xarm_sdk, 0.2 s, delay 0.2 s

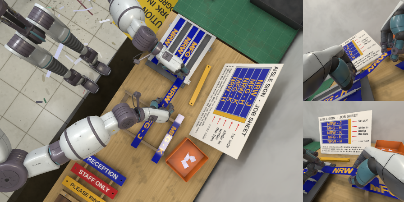R 691 70 71, 0 60 -80, 100 1 1, 15, tips 22 33 153, 23 83 155, 9 54 93. L 682 221 87, 61 -1 -80, -80 -1 -61, 0, tips 30 -54 100, 26 -60 154, 8 -54 93. Base. Camera 670 -19 1041, -4 6 -100, 83 55 0
right.set_servo_cartesian([691.2, 70.5, 70.5, 179.6, -36.7, 90.9])
right.set_gripper_position(107)
right.move_thumb(21.5, 33.4, 153.1)
right.move_index(22.8, 83.2, 154.9)
right.move_middle(8.6, 54.4, 93.2)
left.set_servo_cartesian([682.4, 221.3, 87.4, -142.7, -0.6, -90.1])
left.set_gripper_position(0)
left.move_thumb(30.1, -54.5, 99.8)
left.move_index(26.2, -59.8, 153.7)
left.move_middle(8.2, -54.4, 93.2)
base.move(0.0, 0.0, 0.0)

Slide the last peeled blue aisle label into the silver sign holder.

right.set_servo_cartesian([690.5, 69.6, 69.9, 179.7, -36.7, 90.8])
right.set_gripper_position(104)
right.move_thumb(20.9, 33.3, 153.5)
right.move_index(22.7, 82.6, 154.9)
right.move_middle(8.6, 55.1, 92.7)
left.set_servo_cartesian([682.8, 208.6, 57.3, -142.8, -0.6, -90.1])
left.move_thumb(29.7, -54.9, 99.7)
left.move_index(26.2, -59.5, 153.9)
base.move(0.0, 0.1, 0.0)
